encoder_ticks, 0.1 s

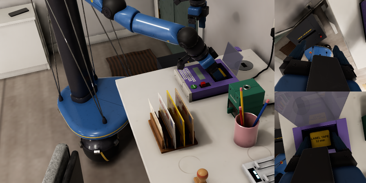R joints 2 53 32 26 -64 -54, 790 -157 778, 38 38 -85, 71 -71 0, 77. L joints -17 40 74 0 -114 17, 621 47 833, 0 0 -100, 0 -100 0, 94. Torso joints 554. Camera 1161 -1223 1577, -46 64 -61, 85 51 -10
2074,2655,2409,2339,1314,1431,77,1851,2501,2889,2048,754,2245,94,554

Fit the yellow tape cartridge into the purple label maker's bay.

2074,2651,2425,2336,1305,1437,77,1851,2501,2889,2048,754,2245,94,554
